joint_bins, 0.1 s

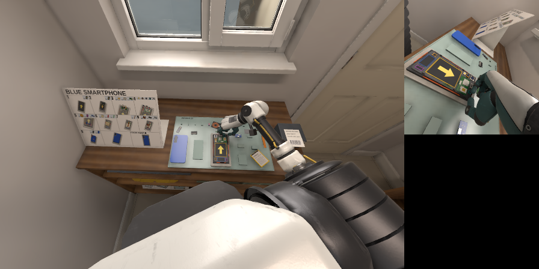R joints 1 37 101 67 -77 -55, 395 -319 40, -1 0 -100, 49 87 0, 3, tips 17 34 106, 18 60 108, 6 44 74, -10 40 66, -22 39 59. Torso joints 380. Base. Camera 64 -32 708, 49 -21 -85, -39 -92 0

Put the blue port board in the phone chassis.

126 129 130 128 130 128 9 128 128 128 128 128 128 128 128 128 128 128 128 128 128 128 128 128 128 128
